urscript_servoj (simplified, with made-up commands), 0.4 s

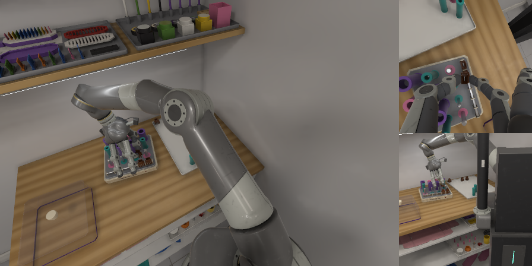R joints -31 56 40 64 -73 113 -151, 471 446 133, -10 -35 -93, -99 -3 12, 14, tips 0 -21 176, 30 119 162, 0 17 178, -30 119 161. Torso joints 711. Base. Camera 18 159 778, 66 2 -75, 3 -100 0
servoj([-0.5351, 0.9813, 0.7031, 1.1132, -1.2804, 1.9688, -2.6366])
rq_move(231)
set_thumb([0.000, -0.021, 0.176])
set_index([0.030, 0.119, 0.162])
set_middle([0.000, 0.017, 0.178])
set_ring([-0.030, 0.119, 0.161])
set_torso([0.711])
set_base([0.000, 0.000, 0.0000])

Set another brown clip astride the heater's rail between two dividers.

servoj([-0.6033, 0.9971, 0.7230, 1.1608, -1.3412, 1.8931, -2.7439])
rq_move(237)
set_thumb([0.000, -0.020, 0.176])
set_index([0.030, 0.122, 0.159])
set_middle([0.000, 0.014, 0.178])
